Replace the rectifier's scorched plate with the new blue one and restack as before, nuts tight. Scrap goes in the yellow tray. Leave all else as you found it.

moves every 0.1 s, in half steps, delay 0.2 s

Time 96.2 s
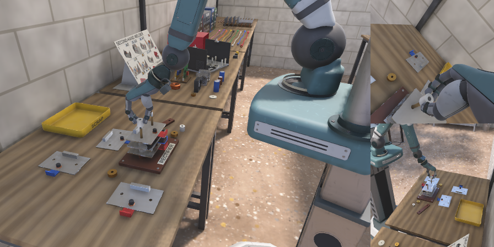C529 R467595430501600504402500519014t516532624i524562625m506559625e529463419

R453514442500484500500m499493497
R445542431500482500500
R441562427500482500500t501514496i499494498m499492497
R443572429500482500500t501515495i499493498
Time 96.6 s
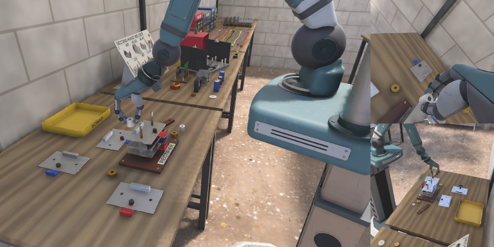C529 R459594421500600504400500510013t516532624i524562625m506559625e530462415

R447576429500484500500
R449578429498486502500
R451578434498488502500
R453580438500488502500
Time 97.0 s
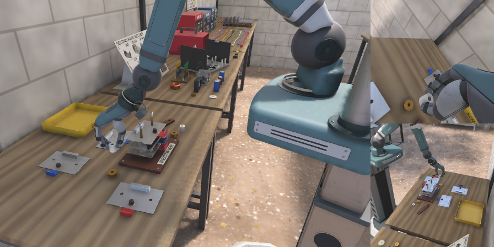C529 R448608407501600504400501498013t516533624i524562625m506559625e515474409

R464576454500490502500
R479568473
R493554488
R498538496
